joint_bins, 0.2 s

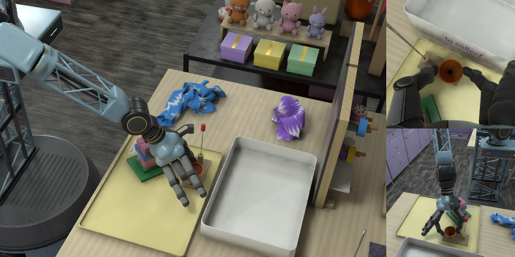R joints 63 59 50 106 110 -12 -82, 794 -239 836, 56 18 -81, 34 -94 2, 54, tips 0 -40 176, 30 125 157, 0 38 179, -30 125 157. Torso joints 482. Base. Camera 1040 -1297 2029, -17 71 -69, 97 25 2

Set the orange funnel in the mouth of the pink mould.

128 128 128 128 128 128 128 65 128 130 127 128 126 130 128 124 126 128 124 131 128 128 128 128
